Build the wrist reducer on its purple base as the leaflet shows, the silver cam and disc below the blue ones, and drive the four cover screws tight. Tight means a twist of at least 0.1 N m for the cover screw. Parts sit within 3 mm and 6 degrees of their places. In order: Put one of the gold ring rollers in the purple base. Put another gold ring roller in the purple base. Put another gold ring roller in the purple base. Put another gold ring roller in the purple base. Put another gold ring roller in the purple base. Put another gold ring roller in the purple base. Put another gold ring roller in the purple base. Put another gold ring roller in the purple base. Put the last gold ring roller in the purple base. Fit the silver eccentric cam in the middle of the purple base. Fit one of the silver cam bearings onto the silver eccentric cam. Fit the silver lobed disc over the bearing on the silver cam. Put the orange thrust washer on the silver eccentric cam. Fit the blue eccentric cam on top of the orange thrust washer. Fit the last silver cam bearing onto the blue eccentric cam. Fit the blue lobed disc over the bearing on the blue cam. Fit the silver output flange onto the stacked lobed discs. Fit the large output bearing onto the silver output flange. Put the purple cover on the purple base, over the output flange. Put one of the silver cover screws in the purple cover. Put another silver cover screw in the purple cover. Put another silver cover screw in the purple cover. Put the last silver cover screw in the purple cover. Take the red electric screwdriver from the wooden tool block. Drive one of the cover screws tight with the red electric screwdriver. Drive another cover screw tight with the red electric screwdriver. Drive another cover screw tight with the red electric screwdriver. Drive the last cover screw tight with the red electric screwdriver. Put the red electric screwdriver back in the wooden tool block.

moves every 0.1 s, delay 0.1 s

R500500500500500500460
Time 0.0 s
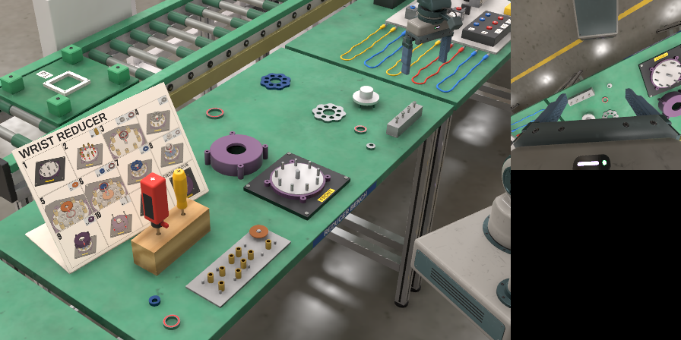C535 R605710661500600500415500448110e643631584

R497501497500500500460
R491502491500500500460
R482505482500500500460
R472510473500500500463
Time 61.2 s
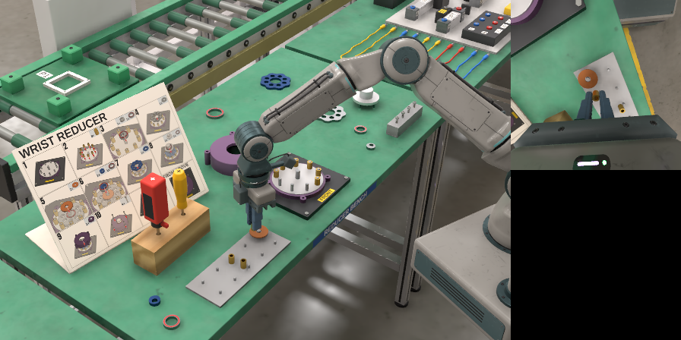C535 R501765575500600500552500415013e578669595

R534493545
R534494545
R534495545
R534496544
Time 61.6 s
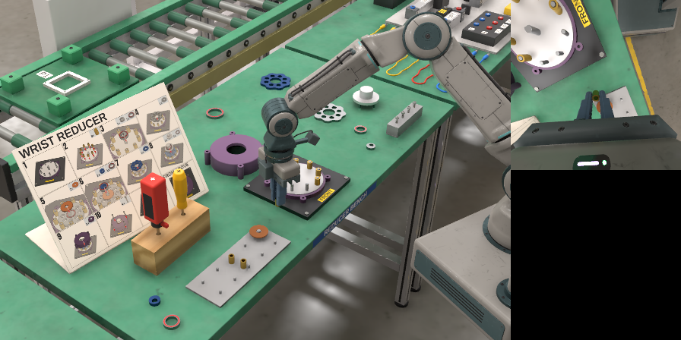C535 R515762594500600500552500415013e591661605

R533498543
R530500539
R522504529
R513506517
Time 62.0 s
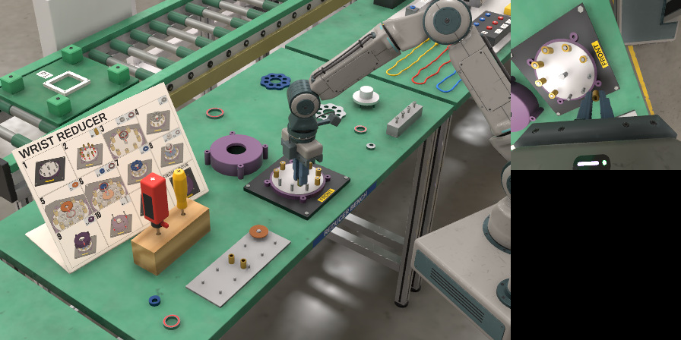C535 R529762611500600500552500415013e603656612

R505505507
hold
R500500500
hold
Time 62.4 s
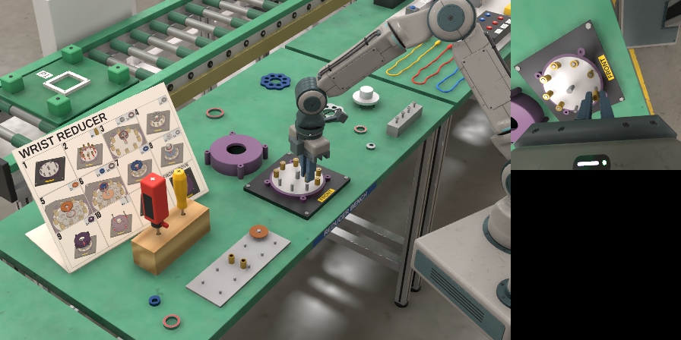C535 R532763616500600500552500415013e605656614

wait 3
R500502500
R500505500
R500507500
R501507500
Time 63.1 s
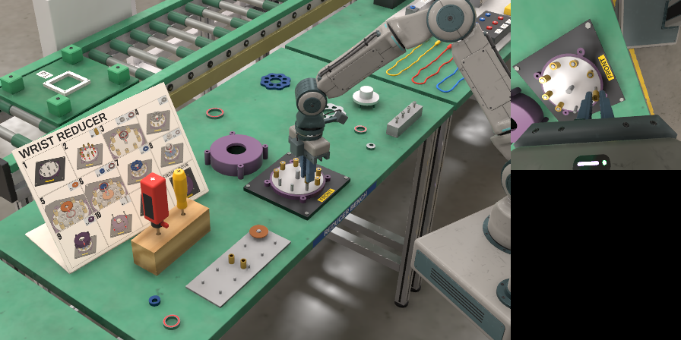C535 R532764616500600500552500415013e605656614

R501504500
hold
R500500500
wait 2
R500502500
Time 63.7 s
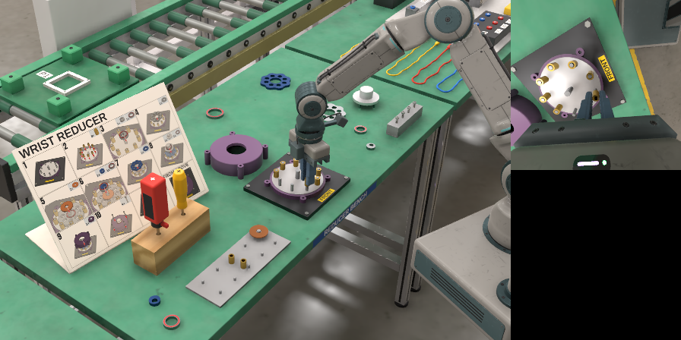C535 R532766616500600500552500415013e604657614

R500504500
R500507500
R500508499
R501507499
